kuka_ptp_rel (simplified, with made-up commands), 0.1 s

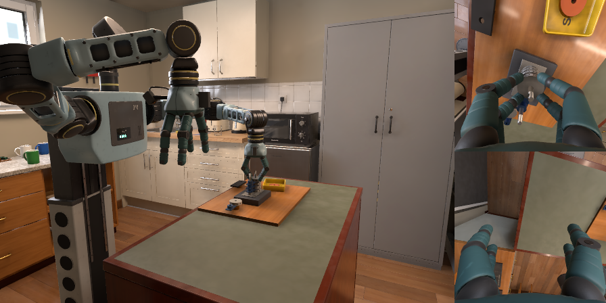R joints 128 59 -113 90 -71 101 119, 481 -338 1144, 0 0 -100, 0 100 0, 112, tips 19 -66 131, 19 66 131, -19 66 131, -19 -66 131. L joints 90 41 -94 87 -90 85 52, 530 193 956, 0 0 -100, 99 11 0, 19, tips 19 18 131, 19 -17 131, -19 -17 131, -19 19 131. Torso joints 719. Base. Camera 730 -904 1253, -27 95 -18, 96 27 -1

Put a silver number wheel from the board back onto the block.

L: PTP_REL {A1 0.06, A2 0.11, A3 0.03, A4 0.04, A5 0.04, A6 0.06, A7 -0.06}
L: GRIP(5.2)
L: SET_thumb({thumb_x 1.0, thumb_y 4.0, thumb_z 1.0})
L: SET_index({index_x -1.0, index_y -8.0, index_z 2.0})
L: SET_middle({middle_x -1.0, middle_y -6.0, middle_z 3.0})
L: SET_ring({ring_x -1.0, ring_y 7.0, ring_z 3.0})
